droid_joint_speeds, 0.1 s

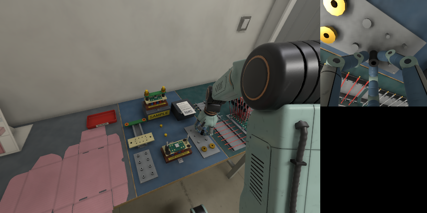R joints 25 17 110 7 42 -31, 396 -192 35, 2 -1 -100, 100 2 2, 18, tips 0 -18 146, 15 8 147, -14 8 147. Torso joints 153. Base. Camera 61 181 611, 70 -26 -66, -34 -94 0

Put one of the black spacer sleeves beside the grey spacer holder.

[0.01, -0.09, -0.04, -0.01, 0.13, 0.01, 0.73, 0.000, -0.031, 0.000, 0.033, 0.018, 0.000, -0.033, 0.021, 0.000, 0.000, 0.000, 0.000, 0.00]
